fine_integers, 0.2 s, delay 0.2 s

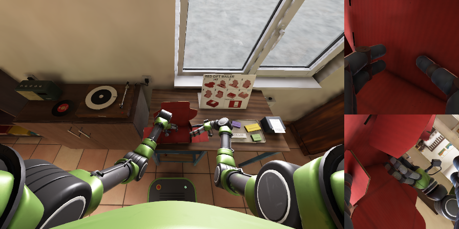R 496 -150 91, -12 92 -38, -74 17 65, 126, tips 0 -76 145, 12 74 147, -12 74 147. L 521 -6 32, 7 -49 -87, -10 86 -50, 39, tips 0 28 145, 12 -28 147, -12 -28 147. Base. Head 0 58. Camera 98 -2 946, 53 0 -85, 0 -100 0
49564,-15020,9149,-10392,21042,14888,12610,0,-7642,14513,1152,7371,14671,-1151,7380,14655,52055,-553,3235,-1814,29908,-7952,3933,0,2819,14533,1152,-2825,14689,-1152,-2824,14689,0,0,0,-2,10108

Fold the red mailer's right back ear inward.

49713,-9318,7364,-10453,20937,15011,12559,0,-7478,14557,1152,7360,14675,-1151,7348,14691,51591,-269,1882,-1863,29971,-8086,7000,0,5911,14629,1152,-2813,14695,-1151,-2813,14696,17,8,0,-6,10110
